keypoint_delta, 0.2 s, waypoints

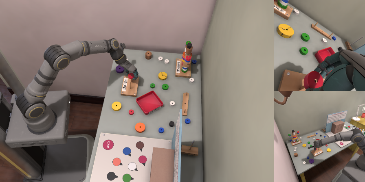R -37 1121 872, 4 100 4, 80 -1 -60, 32, tips 13 16 105, 17 61 106, 3 60 105. Base. Camera 1961, -1 83 56, 100 1 0

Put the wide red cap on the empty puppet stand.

R501528500511500491488500509t500508499i501495499m500498500
